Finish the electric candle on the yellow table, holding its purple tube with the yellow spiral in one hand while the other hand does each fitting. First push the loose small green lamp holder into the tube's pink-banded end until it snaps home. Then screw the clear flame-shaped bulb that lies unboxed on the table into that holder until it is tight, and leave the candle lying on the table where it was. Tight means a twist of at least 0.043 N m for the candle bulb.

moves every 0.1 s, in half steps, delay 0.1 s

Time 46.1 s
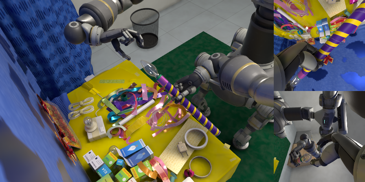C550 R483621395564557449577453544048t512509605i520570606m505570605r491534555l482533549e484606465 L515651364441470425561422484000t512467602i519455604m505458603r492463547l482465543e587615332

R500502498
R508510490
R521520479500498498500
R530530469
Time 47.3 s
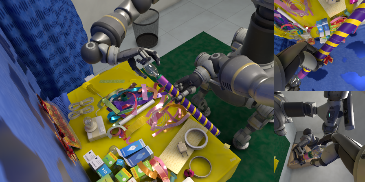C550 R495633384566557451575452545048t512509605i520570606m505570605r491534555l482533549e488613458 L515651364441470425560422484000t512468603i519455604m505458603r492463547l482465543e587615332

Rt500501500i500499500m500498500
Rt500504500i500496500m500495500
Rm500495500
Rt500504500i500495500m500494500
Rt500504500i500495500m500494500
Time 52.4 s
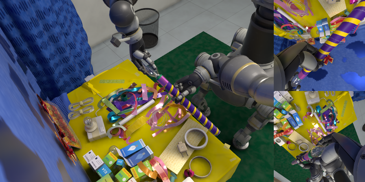C550 R495633384566557451461582541032t512515605i520560606m505559606r492536547l482535543e479573474 L515651364442470425561422484000t512468603i519456604m505459603r492463547l482465543e587615332

Ri500507500r500499505l500498504
Rt501498500r500500504l500499503
Rr500500503l501499505
Rr500500502
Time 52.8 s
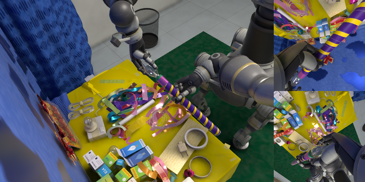C550 R495633384566557451461582541045t512510605i520568606m505567606r492534551l481534546e479573474 L515651364441470425561422484000t512468603i519456604m505458603r492463547l482465543e587615332

Rl501499503
Rr500500502
hold
Rr500500502l500500501
hold
R500500500494496506500
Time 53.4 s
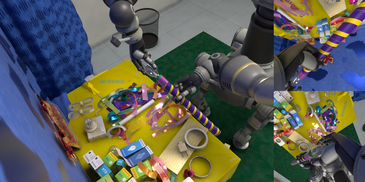C550 R495633384566557451461582541045t513510605i520568606m505568606r492534554l482533550e479573474 L515651364441470425561422484000t512468603i519456604m505458603r492463547l482465543e587615332

R500500500479482517500
R500500500463468528500
R500500500448454539500e499512556
R500500500440446547500
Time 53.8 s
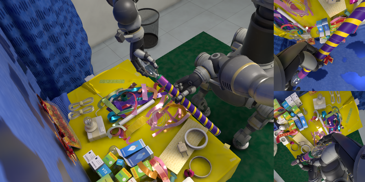C550 R495633384566557450447582523045t513510605i520568606m505568606r492534555l482533550e479574478 L515651364441470425561422484000t512468603i519456604m505458603r492463547l482465543e587615332

R502500500435444549500
R502498500433444549500e511532565
R500498502433444549500 Lt502490497m499503499
R500500502440448545500
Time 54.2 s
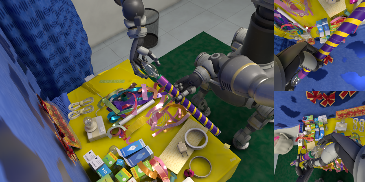C550 R495633384566557451425554461045t513510605i520568606m505568606r492534555l482533550e479580492 L515651364441470425561422484000t512468603i519456604m505458603r492463547l482465543e587615332

R500504500454460536500
R500500498465470526500
R500498500469474522500
R500500500469474522500e515568519
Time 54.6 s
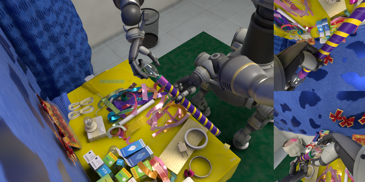C550 R496633384566557451434513426045t513510605i520568606m505568606r492534555l482533550e481586499 L515651364441470425560422484000t512468603i519456604m505458604r492463547l482465543e587615332

R500502500469472524500
R500502500467470526500
R500498500463470528500
R500500500460466530500
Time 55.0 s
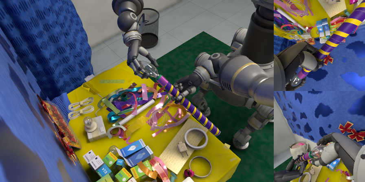C550 R496633384566557451451484414045t513510605i520568606m505568606r492534555l482533550e486602502 L515651364441470425560422484000t512468603i519456604m505458604r492463547l482465543e587615332

R500500500454460536500
R500500500448456539500
R500500500442452543500
R500500500438448547500e516548427
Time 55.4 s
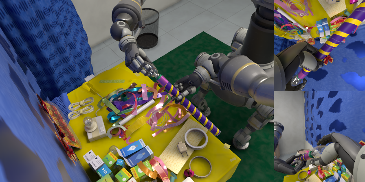C550 R496633384566557451485447417045t513510605i520568606m505568606r492534555l482533550e493621498 L515651364441470425560422484000t512468603i519456604m505458604r492463547l482465543e587615332

R500500500435444551500
R500498500433444553500
R502500498433442551500
R502502500435442551500e487478407
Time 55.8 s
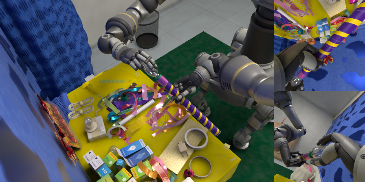C550 R495633384566557450537418456045t513510605i520568606m505568606r492534555l482533550e495629480 L515651364441470425561422484000t512468603i519456604m505458604r492463547l482465543e587615332

R500500500435442551500
R500500502437444551500e482456425
R502500500446450543500
R500500502456460534500
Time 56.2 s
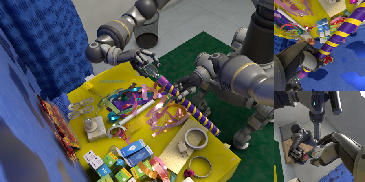C550 R495633384566557450572433518045t513510605i520568606m505568606r492534555l482533550e493623462 L515651364441470425561422484000t512468603i519456604m505458604r492463547l482465543e587615332

R500500500473476521500
hold
hold
hold
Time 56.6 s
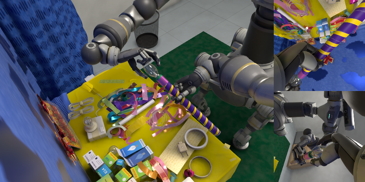C550 R495633384566557451575452545045t513510605i520568606m505568606r492534555l482533550e492619456 L515651364441470425561422484000t512468603i519456604m505458604r492463547l482465543e587615332

R502498500500500502500t500502500i499498500m501497500
Rt500505500i499495500m501494500
Ri500495500
Rt500505499i500495499m500494499
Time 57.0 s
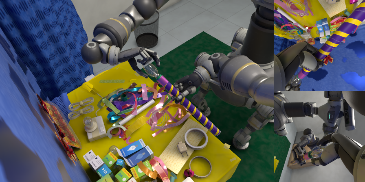C550 R496633384566557451575452545039t513513605i520565606m506564606r492534555l482533550e492619456 L515651364441470425561422484000t512468603i519456604m505458604r492463547l482465543e587615332

Rt500505499i500494499m500493499
Ri500495500
Rt500499500i500496500m500499500
Rt500503500i500501500m500499500
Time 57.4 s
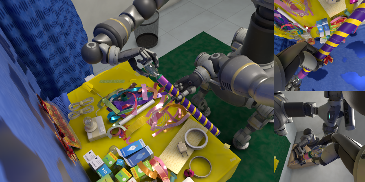C550 R496633384566557451575452545031t513516604i520560605m506559605r492534555l482533550e492619456 L515651364441470425561422484000t512468603i519456604m505458604r492463547l482465543e587615332

Rt500509499i500499500m499497499r500500499l500500499
Rt501515497i499497499m499494498r500500497l500500498
R500500500504502498500i499494499l501500498
R500500500517514487500t501513497i499492498m500491497l501500498
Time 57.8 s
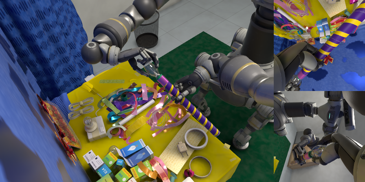C550 R496633384566557451575452545029t513518604i520560605m505559605r492534553l482533549e492619456 L515651364441470425561422484000t512468603i519456604m505458604r492463547l482465543e587615332

R500500500533528476500r500500498l501500498
R500502500550542464500r500500498l500500498e501524550
R500500500558552455500r500500498l500500498
R500500502563558451500
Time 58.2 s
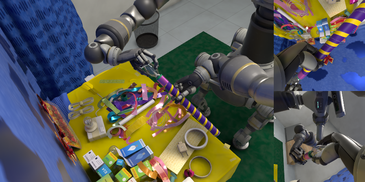C550 R496633384566558452570429510028t513518604i520559605m505558605r492534551l483533546e492622462 L515651364441470425560422484000t512468603i519456604m505458604r492463547l482465543e587615332

R500500502565558451500t501514497i499494499m500493498r500500498l500500498e509524593
R500500500567556449500
R500500500565558449500
R500502500565558451500r500501498l500501499e497480592
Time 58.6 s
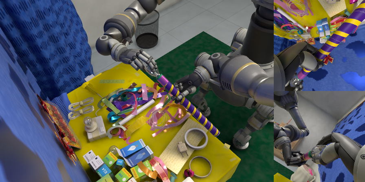C550 R496633384566557452531420448028t513518604i520559605m505558605r492534549l482533545e494627480 L515651364441470425561422484000t512468603i519456604m505458604r492463547l482465543e587615332

R500500500564556453500
R502500500560554455500
R502500500556550457500
R500500500550544462500r499501499l500501499e466412532
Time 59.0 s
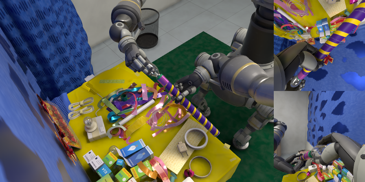C550 R496633384566558452479452415028t513518604i520559605m505558605r492535547l482534544e492620498 L515651364441470425561422484000t513468603i519456604m505459604r492463547l482465543e587615332

R500500500542536470500 Lt500490497i499507497m500503498
R500500500535532474500
R500500500533530474500
R500500500531528474500e473398481
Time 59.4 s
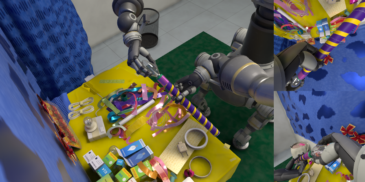C550 R496633384566558451449487415028t513518604i520559605m505558605r491536547l482535543e485601502 L515651364441470425561422484000t512468603i519456603m505459603r492463547l482465543e587615332

R500500500531526476500e477400473
R500500500531526478500e487428475
R500500500531526478500e495468486
R498500500537532472500
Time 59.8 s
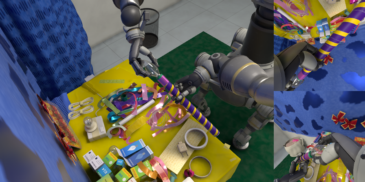C550 R496633384566557452434515427028t513518604i520559605m505558605r491536547l482535543e481582497 L515651364441470425561422484000t512468603i519456603m505459603r492463547l482465543e587615332

R498502500550544462500
R500500498560554455500
R500498500565558451500e491462443
R500500500567558451500
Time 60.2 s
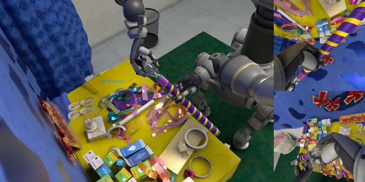C550 R496633384566557451425557466028t513518604i520559605m505558605r491536547l482535543e480578492 L515651364441470425561422484000t512468603i519456603m505459603r492463547l482465543e587615332

R500500500567558451500
R500500500562554453500
R500498500552544463500e501482442
R500500500535530474500
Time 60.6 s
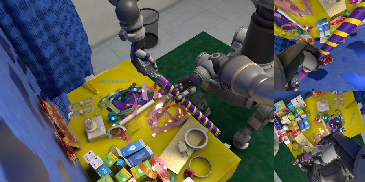C550 R496633384566557451450582528028t513518604i520559605m505558605r491536547l482535543e479572478 L515651364441470425561422484000t512468603i519456603m505459603r492463547l482465543e587615332

R500500500517514487500
Rt500508499i500496499m500496499
R500500500500500500500t500501500i500499500m500499500
Rt500499500i500501500m500501500
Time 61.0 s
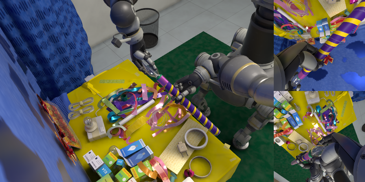C550 R496633384566557451460582542029t513517604i520560605m505558605r491536547l482535543e479571472 L515651364441470425561422484000t512468603i519456603m505459603r492463547l482465543e587615332

R500500500500500500500
Rt500499500i500501500m500501500
Ri500501500m500501500
Rt500496500i500505500m500504500
Rt500494500i500507500m500509500r500498502l500498502
Rt500496500r500498505l500498505
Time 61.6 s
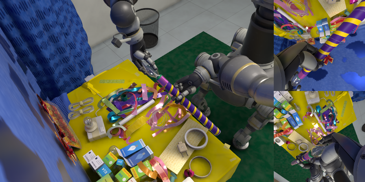C550 R496633384566557451460582542036t513514604i520564605m505562606r491536547l482535543e479571472 L515651364441470425561422484000t512468603i519456603m505459603r492463547l482465543e587615332

Ri500503500m500505500r500499504l500499503
Rr500501504l501500502
Rr500500504l501500501
hold
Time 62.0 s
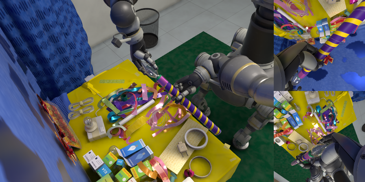C550 R496633384566557451460582542045t513511604i520568605m505568606r491534552l482533547e479571472 L515651364441470425561422484000t512468603i519456603m505458603r492463547l482465543e587615332

Rl500500501
Rr500500502l500500501
Rr500500501l500500501
Rl500500501
R500500500494494504500l500500501 Lt502489497i499506498
R500500500479482517500l500500501
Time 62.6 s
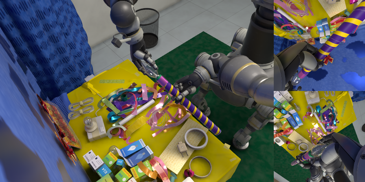C550 R496633384566557451460582541045t513511604i520568605m505568606r492534555l482533549e479571472 L515651364441470425561422484000t512468603i519456603m505458603r492463547l482465543e587615332

R500500500462466530500l501500501
R500500500446454539500e501510558
R500500500436446545500
R500498502433442549500
